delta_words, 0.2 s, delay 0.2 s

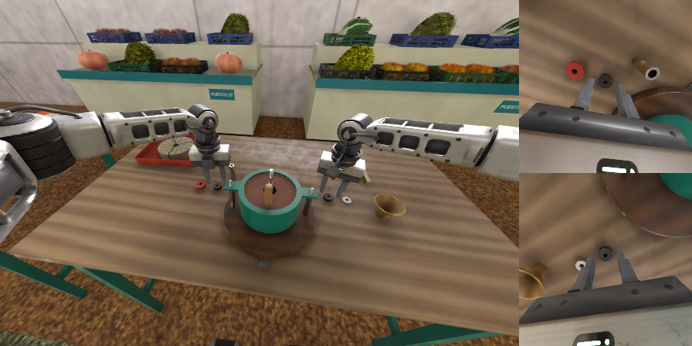R 223 397 370, 0 100 0, -91 0 42, 39. L -145 395 420, 0 100 -1, 100 0 3, 39. Base. Head 3 41. Camera 440, 0 66 75, 100 0 0

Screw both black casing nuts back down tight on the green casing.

R down 3 L down 6 tipaway 0
